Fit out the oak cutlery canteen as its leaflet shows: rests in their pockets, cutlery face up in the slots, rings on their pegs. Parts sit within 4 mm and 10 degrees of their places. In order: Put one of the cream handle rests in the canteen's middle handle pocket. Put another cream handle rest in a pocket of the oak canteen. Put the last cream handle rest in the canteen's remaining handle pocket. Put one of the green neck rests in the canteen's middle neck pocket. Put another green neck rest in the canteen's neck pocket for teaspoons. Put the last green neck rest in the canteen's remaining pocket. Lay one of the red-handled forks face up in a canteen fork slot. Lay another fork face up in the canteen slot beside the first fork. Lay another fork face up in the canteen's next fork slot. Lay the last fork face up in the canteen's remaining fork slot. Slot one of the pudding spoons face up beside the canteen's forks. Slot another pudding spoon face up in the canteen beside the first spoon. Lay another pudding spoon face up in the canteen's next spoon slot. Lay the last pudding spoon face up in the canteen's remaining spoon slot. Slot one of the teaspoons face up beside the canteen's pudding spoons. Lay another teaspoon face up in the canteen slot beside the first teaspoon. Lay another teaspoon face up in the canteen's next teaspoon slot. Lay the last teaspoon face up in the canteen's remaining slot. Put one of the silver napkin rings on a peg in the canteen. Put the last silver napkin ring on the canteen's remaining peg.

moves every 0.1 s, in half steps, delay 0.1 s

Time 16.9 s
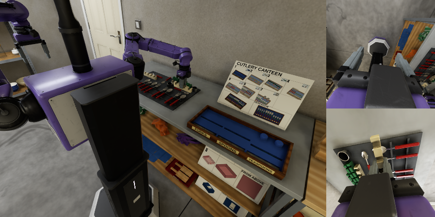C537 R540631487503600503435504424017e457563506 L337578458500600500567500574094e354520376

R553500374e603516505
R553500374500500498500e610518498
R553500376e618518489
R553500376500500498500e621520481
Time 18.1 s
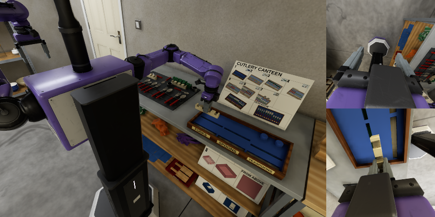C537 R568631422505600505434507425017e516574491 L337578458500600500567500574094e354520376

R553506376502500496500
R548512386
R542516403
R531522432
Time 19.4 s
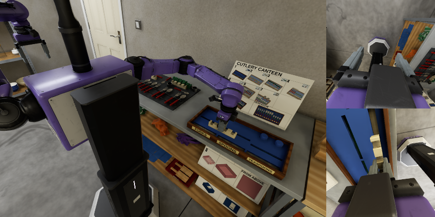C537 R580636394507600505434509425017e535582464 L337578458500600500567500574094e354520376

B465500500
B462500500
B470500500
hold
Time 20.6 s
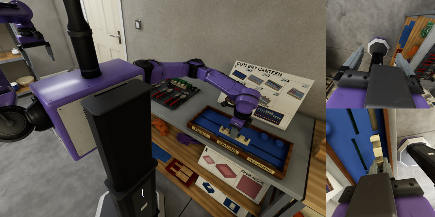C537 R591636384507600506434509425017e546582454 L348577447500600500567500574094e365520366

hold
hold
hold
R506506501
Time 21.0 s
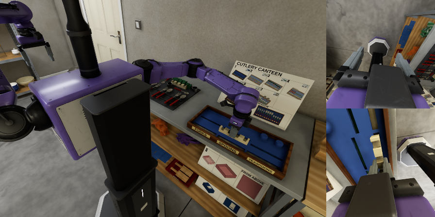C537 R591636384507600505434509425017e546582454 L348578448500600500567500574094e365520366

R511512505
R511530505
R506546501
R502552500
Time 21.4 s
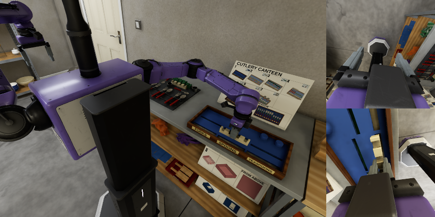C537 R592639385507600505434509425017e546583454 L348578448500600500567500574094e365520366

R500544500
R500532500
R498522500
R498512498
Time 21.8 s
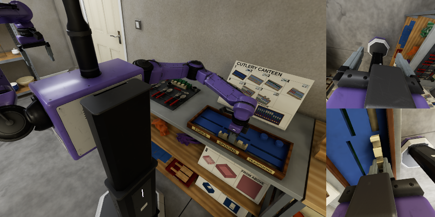C537 R593646385507600506434509425017e546585453 L348578448500600500567500574094e365520366

R496506498
R496502498
R494502501
R496504500498500504500
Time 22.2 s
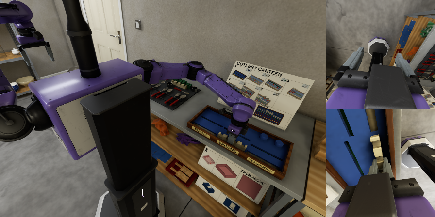C537 R592648384507600505434509425017e546585454 L348578448500600500567500574094e365520366

R498508500495500507500
R502510500493500511500
R504510500493500511500
R504506498495500509500
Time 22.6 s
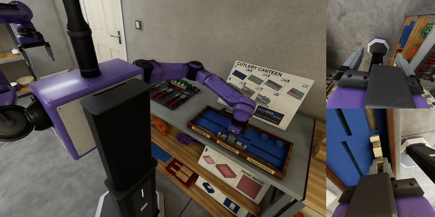C537 R592649385504600503434505425017e546585454 L348578448500600500567500574094e365520366

hold
hold
hold
hold
R500502500500500500513
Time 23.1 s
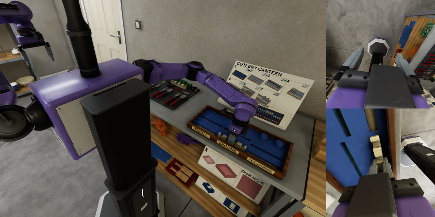C537 R592650385500600501434501425017e546586453 L348578448500600500567500574094e365520366

hold
hold
hold
R500496500
R500490500
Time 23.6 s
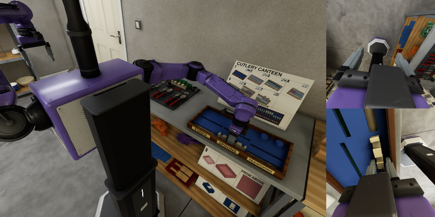C537 R592650385500600501434501425030e546586454 L348578448500600500567500574094e365520366

R500480500
R500470500
R497452508
R490432523e489484527
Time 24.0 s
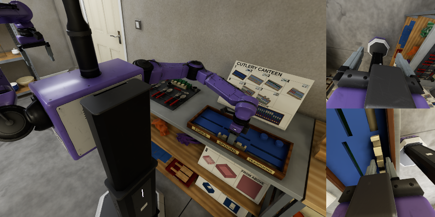C537 R592647385500600501434501425030e546585454 L348578448500600500567500574094e365520366

R479424552
R463436584
R452458612
R445480627
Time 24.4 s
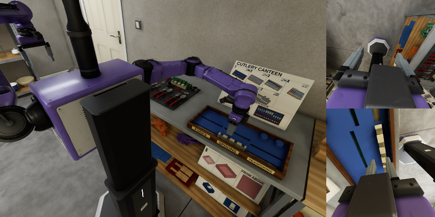C537 R590637390500600501434501425030e543581462 L348578448500600500567500574094e365520366

R444494633
R444500633
R444500633e395460586
R442500631e386460579
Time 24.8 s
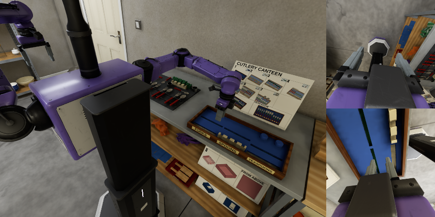C537 R580633414501600500434501425030e528576480 L348578448500600500567500574094e365520366

R442500633
R442500633500500502500
R444500633
R444500633
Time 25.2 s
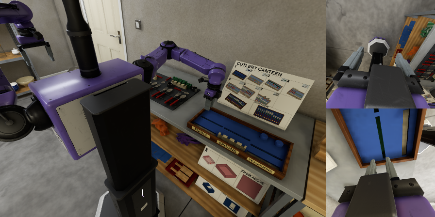C537 R571633436501600500434501425030e508569492 L348578448500600500567500574094e365520366

R444500631e382478523
R444500631e385482514
R444500631e390484506
R444500633e397482499
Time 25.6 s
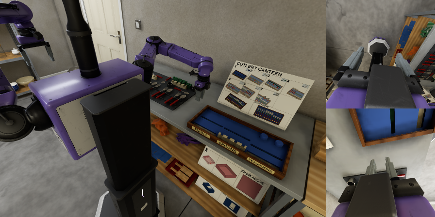C537 R561633459500600500434500425030e487565497 L348578448500600500567500574094e365520366

R444500633e407482492
R444500631e416486489
R444500631e426486486
R446500631500498500500e438490487
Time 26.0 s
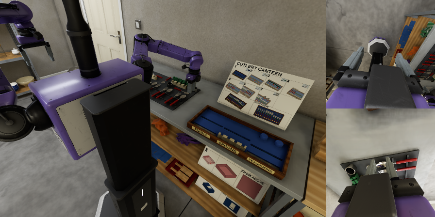C537 R551633482500600500434500425030e470562496 L348578448500600500567500574094e365520366

R444500631e452492487
R446500631e461494488
R444500631e473496491
R446502631e481498494
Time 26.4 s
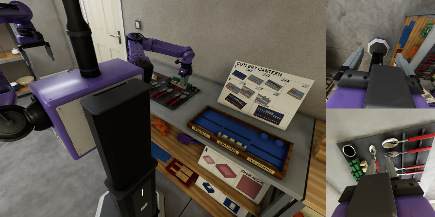C537 R542633505500600500434500424030e460561494 L348578448500600500567500574094e365520366

R444506631e490502497
R445514629e498510502
R448526618e505518506
R457538601e511526509
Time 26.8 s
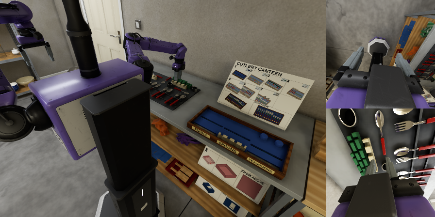C537 R532634527500600499434500425030e458561493 L348578448500600500567500574094e365520366

R469544572
R484542542
R494532519
hold
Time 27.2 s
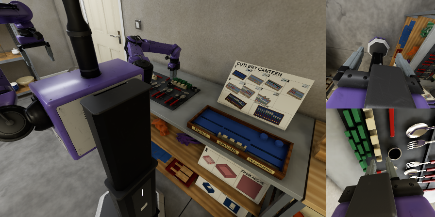C537 R526641542500600499434500424030e459566495 L348578448500600500567500574094e365520366

hold
hold
R502508500
R502516504
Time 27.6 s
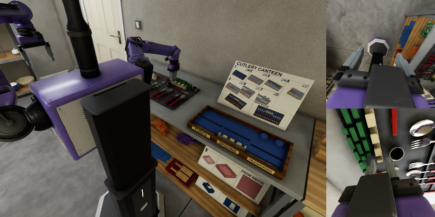C537 R526643543500600500434500424030e460567495 L348578448500600500567500574094e365520366

R504526504
R502530502
R502528500
R500520500
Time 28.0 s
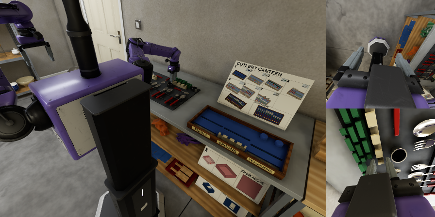C537 R526647543500600500435500424030e461568495 L348578448500600500567500574094e365520366

hold
hold
hold
R500500500500500500470
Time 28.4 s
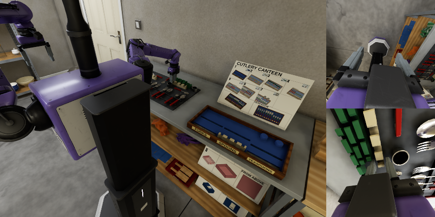C537 R526650543500600500435500424030e461569496 L348578448500600500567500574094e365520366

Re498506500
hold
hold
R500498498
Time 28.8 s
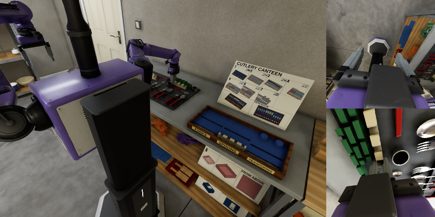C537 R526650543500600500435500424017e461570496 L348578448500600500567500574094e365520366

R500490498
R500478500
R500458500
R502444496e493474495
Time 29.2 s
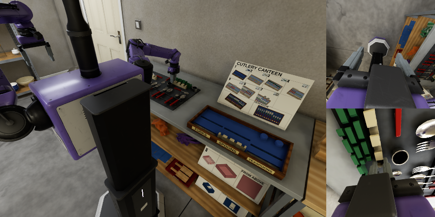C537 R526648543500600500435500424017e461569496 L348578448500600500567500574094e365520366

R511436475e487470491
R523438449
R539454417
R549470396500500498500e491480493
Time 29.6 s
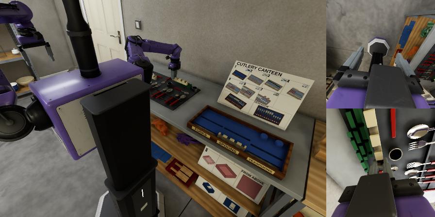C537 R527640541500600500435500424017e459564494 L348578448500600500567500574094e365520366

R558488381e496490496
R557496377e504500502
R559500377500502498500e519502506
R559500377e523504508
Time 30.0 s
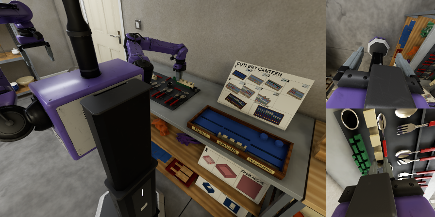C537 R535635524501600501435501424017e459561493 L348578448500600500567500574094e365520366

R559500377e535508510
R559500375500500498500e541508512
R559500377e552508513
R559500377500500498500e560508512
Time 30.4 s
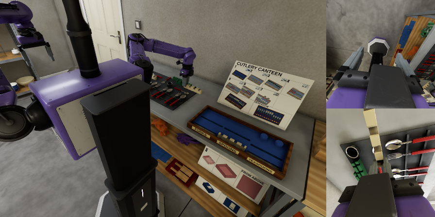C537 R547635500502600502434502425017e464562495 L348578448500600500567500574094e365520366

R559500377500500498500e572510510
R557500377e575516510
R557498377500500498500e587514505
R559498377e595514500
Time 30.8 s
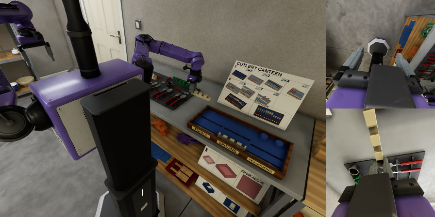C537 R556635481502600502434503425017e476564497 L348578448500600500567500574094e365520366

R559500377502500498500e604516493
R559500377e603520489
R557500377e609524480
R557498379500502498500
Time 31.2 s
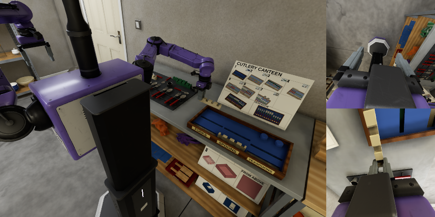C537 R567635458503600503435504425017e493566496 L348578448500600500567500574094e365520366

R557500379
R559500377500502496500
R559500377
R559498377500500496500
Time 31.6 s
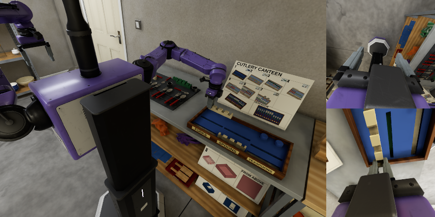C537 R577635437504600503434505425017e513570490 L348578448500600500567500574094e365520366

R559498377
R557500377502500498500
R559500377
R559500377502500496500
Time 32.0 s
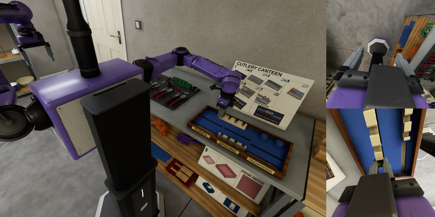C537 R587635415505600504434506425017e531576477 L348578448500600500567500574094e365520366

R559498379
R559500379
R559502379
R560506381500502496500e549520372
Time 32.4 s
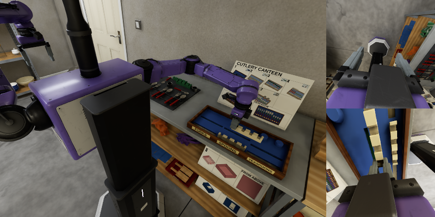C537 R597635394505600505434507425017e544581459 L348578448500600500567500574094e365520366

R553512392
R545518409502500496500
R533522436
R520522462
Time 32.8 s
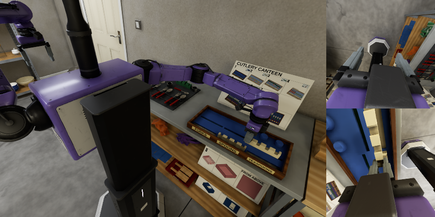C537 R606637375506600505434508425017e551584438 L348578448500600500567500574094e365520366

R510516485
hold
hold
hold
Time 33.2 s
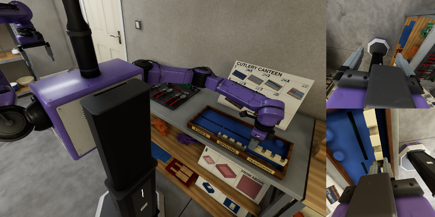C537 R609640370507600505434509425017e552585431 L348578448500600500567500574094e365520366

hold
R502514502
R502528504
R500538504
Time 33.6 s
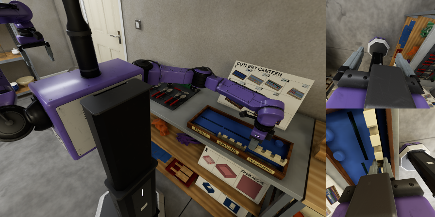C537 R609641370507600505434509425017e552585432 L348578448500600500567500574094e365520366

R500536502498502498500
R500530500
R500522500
R498512498500500500500e498514498
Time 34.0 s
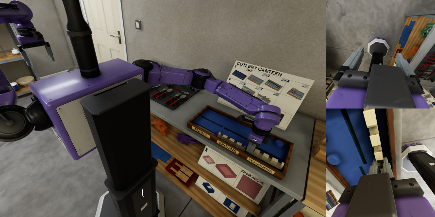C537 R609647370508600505434509426017e551587432 L348578448500600500567500574094e365520366

R496508498e498510500
R494504499
hold
R496504500498500504500
